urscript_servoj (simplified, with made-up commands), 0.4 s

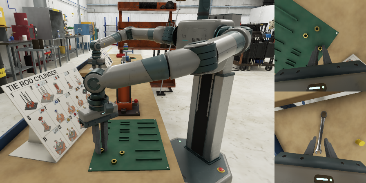R joints 109 82 -124 95 -89 74 -29, 483 -627 45, 0 0 -100, -66 76 0, 34. L joints 85 21 -100 54 -87 77 -46, 777 205 14, 0 0 -100, 98 18 0, 16. Torso joints 638. Base. Camera 962 745 430, -50 -80 -33, -85 53 1
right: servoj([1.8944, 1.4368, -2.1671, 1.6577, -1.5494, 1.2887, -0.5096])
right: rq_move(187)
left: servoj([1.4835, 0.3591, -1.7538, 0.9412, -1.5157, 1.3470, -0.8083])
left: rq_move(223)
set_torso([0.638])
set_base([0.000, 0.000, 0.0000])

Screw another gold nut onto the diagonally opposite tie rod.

right: servoj([1.8961, 1.4377, -2.1684, 1.6583, -1.5496, 1.2888, -0.5099])
left: servoj([1.5820, 0.4086, -1.7476, 1.1638, -1.5009, 1.4092, -0.3998])
left: rq_move(255)
set_base([0.000, 0.000, 0.0001])
